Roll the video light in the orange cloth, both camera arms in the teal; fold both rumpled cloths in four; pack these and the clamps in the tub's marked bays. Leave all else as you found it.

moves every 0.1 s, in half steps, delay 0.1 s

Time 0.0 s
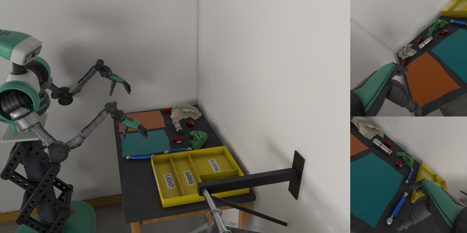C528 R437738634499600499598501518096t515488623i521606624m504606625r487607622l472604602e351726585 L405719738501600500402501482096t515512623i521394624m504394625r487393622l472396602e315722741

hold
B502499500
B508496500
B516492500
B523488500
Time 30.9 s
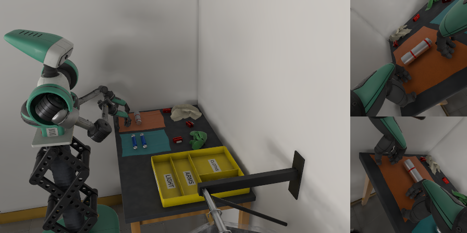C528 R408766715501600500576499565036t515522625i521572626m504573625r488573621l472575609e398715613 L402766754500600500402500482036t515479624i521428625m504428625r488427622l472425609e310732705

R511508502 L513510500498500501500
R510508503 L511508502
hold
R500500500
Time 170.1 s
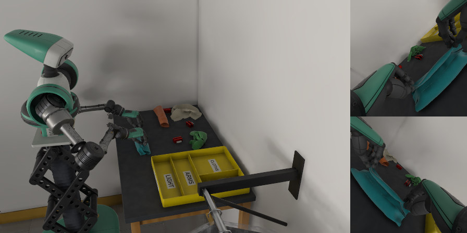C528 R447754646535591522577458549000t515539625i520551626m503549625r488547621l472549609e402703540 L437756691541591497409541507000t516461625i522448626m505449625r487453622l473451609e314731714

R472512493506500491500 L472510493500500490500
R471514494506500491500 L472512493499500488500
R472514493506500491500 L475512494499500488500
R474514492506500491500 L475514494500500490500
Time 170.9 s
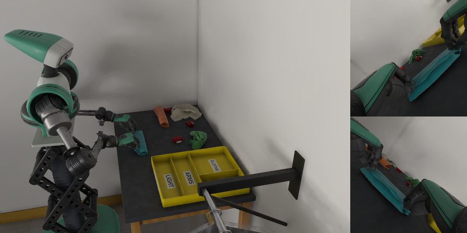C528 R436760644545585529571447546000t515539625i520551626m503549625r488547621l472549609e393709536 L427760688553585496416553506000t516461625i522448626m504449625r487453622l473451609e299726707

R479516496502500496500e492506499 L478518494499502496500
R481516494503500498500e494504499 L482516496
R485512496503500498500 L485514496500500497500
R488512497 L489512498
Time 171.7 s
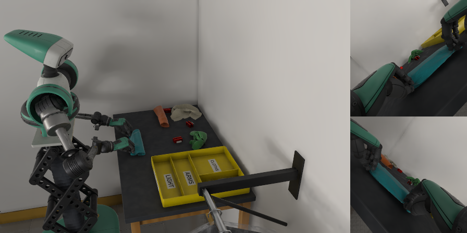C528 R430764643548582531569443544000t515539625i520551626m503549625r488547621l472549609e390711535 L421764687557582496418557507000t516461625i522448626m504449625r487453622l473451609e293723704

hold
hold
R507502502493500510500 L506502501501498512500
R511502504486500518500 L511504502501498524500
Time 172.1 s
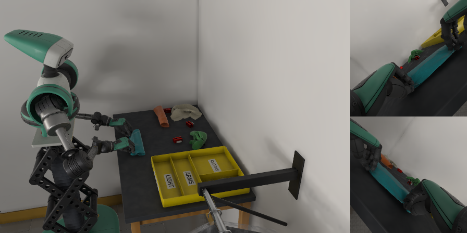C528 R430764643548582531569443545000t515539625i520551626m503549625r488547621l472549609e390711535 L421764687556582496418557507000t516461625i522448626m504449625r487453622l473451609e293723704

R515502506484500525500 L516502501500498530500
R514502505484500525500 L514504502502500529500
R508500504489500516500 L508504501502500519500
R501500502495500506500
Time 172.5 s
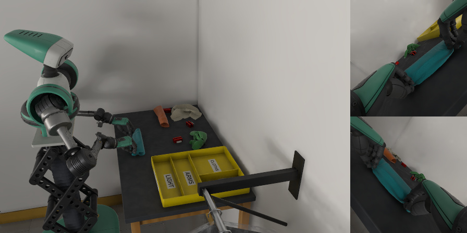C528 R432766643535591522577459549000t515539625i520551626m503549625r488547621l472549609e395709537 L423765687541591497409541506000t516461625i522448626m504449625r487453622l473451609e299726708

hold
L500500500
hold
Rt502519493i500489496m501497498r499501501l500501500 Lt501481493i498511496m500504498r500498500l499499500
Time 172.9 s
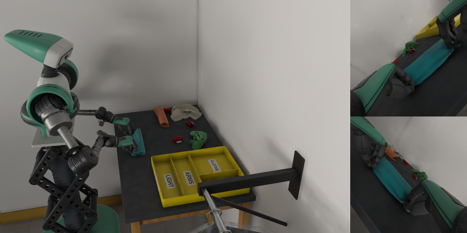C528 R432766643532593520578462550000t515539625i520551626m503549625r488547621l472549609e396709538 L423766687538593498408538507000t516461625i522448626m504449625r487453622l473451609e300727709

R500498500t501507497i501499499m501504500r499508501l498507501 L500500500t500493496i498501498m500497499r500492500l498492501
R497496500t501494499i500510500m501513500r499517502l499514500 L497498500t499506499i499489500m500489500r499485500l499486501
Rt500490500i500514501m500513500r500513500l501515500 L496498498t499511499i499487500m500487500r500482501l500484500
R494498499t500488500i500513498m500512500r501508499 L494498499t499513501i500488499m500488501r500489500l501491499
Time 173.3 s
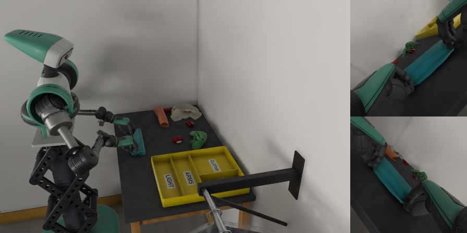C528 R432765643532593520578462550000t515538624i521553626m504554625r487555622l471556610e396709538 L423765687538592497408538507001t516461624i521445626m504445624r487446622l471443610e300727709

R494498499t500493500i500508499m500506500r501505499l501506500 L493498498t500507500i500494499l501494499
R492496499t500498500 L492498499t500502500i500499499m500498500
R492498499 L492498499m500501500
R489500498 L490498497i500501500
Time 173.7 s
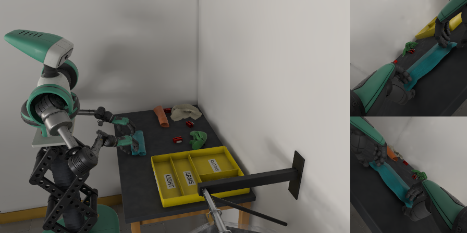C528 R431765643532593520578462550023t515528624i521565625m504566625r488565622l472567610e395709537 L422765687538593497408538507023t515472624i521434625m504433625r487435622l473432609e299726709

R488500497 L488498497
R485498496 L485500496
R482498496 L483500498
R480500497 L482500496
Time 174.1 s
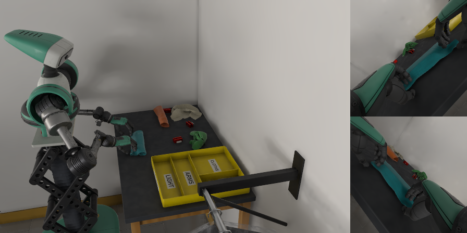C528 R429765642532593520578462550023t515528625i521566625m504566625r488566622l472568610e394709537 L419765686538592497408538507022t515472624i521435625m504435625r487435622l473432609e296725708

R482500496 L480498497
R482496496 L482494496
R482490496 L482490496
R483482498e502492496 L483482498
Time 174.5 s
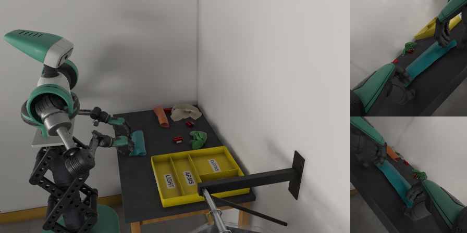C528 R425764642532593520578462550023t515528625i521566625m504566625r488566622l472568610e393709536 L416764686538592497408538506022t515472624i521435625m504435625r487435622l473432609e293723707

R485474496 L485474496
R492464499 L490466497
R496462498 L496464498
R500468500 L500470500
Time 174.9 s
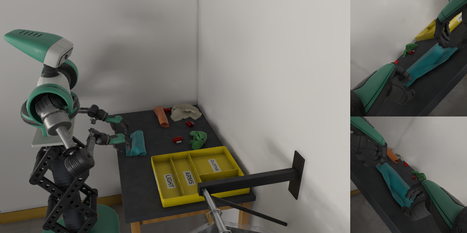C528 R422761641532593520578462550023t515528625i521566625m504566625r488566622l472568610e393708535 L413761685538592497408538506022t515472624i521435625m504435625r487435622l473432609e290720707

L500484500
hold
hold
hold
R501496502498502501500t500495500i500505500m500505500r500505500l500506500 L502490513500498503500t500506500i500493500m500493500r500493500l500494500
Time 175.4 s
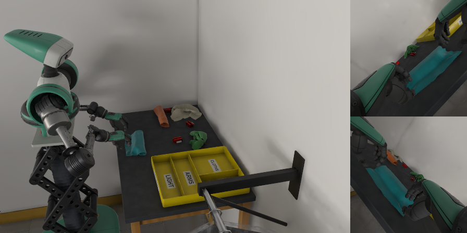C528 R422756641532593520578462550023t515528625i521566625m504566625r488566622l472568610e393707534 L412756685538592497408538506022t515472624i521435625m504435625r487435622l473432609e290720708

R504492502500502503500t500489500i500511500m500511500r500511500l500511500 L506482531500494503500t500507500l500493500
R506488505498504504500t500484500i500515500m500515500r500512500l501513499 L510472547499492506500
R509488506496506505500t500482500i500517500m500517500r500514500l500517499 L514470555499490506500
R512488509496506505500t500484500i500515500m500515500r500516500l501513499 L514468559500490507500
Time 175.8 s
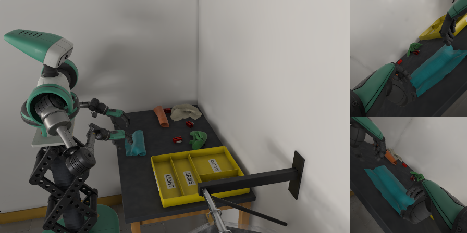C528 R423754642530594518580465549048t515515625i521579625m504579625r488578622l473580609e394707535 L414752692535594498407535503035t515478624i521428625m504428625r487428622l473425609e291720711

R513490510496506505500 L516470561500490507500
R513492510498508507500l500504499 L517472560500490507500
R512494513498510507500 L520474560499488506500
R515498516496510508500 L520478560499486506500
